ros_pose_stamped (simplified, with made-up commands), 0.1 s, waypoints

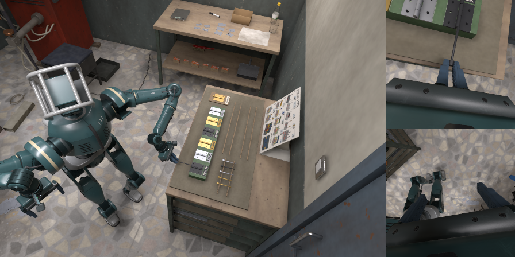R 257 -328 350, 0 0 -100, 0 -100 0, 110. L 423 261 63, 54 21 -82, 35 -94 0, 10. Base. Camera 888 -287 1317, -33 51 -79, 80 60 5
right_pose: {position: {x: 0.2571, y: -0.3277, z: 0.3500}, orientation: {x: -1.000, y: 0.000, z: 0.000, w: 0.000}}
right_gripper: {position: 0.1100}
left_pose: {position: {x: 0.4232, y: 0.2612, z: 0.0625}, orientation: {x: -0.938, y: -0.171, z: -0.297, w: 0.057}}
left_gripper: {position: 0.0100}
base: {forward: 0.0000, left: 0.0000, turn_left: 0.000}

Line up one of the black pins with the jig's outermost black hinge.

right_pose: {position: {x: 0.2570, y: -0.3277, z: 0.3501}, orientation: {x: -1.000, y: 0.000, z: 0.000, w: 0.000}}
left_pose: {position: {x: 0.4237, y: 0.2611, z: 0.0622}, orientation: {x: -0.938, y: -0.171, z: -0.296, w: 0.058}}
left_gripper: {position: 0.0001}
base: {forward: -0.0002, left: 0.0000, turn_left: 0.000}
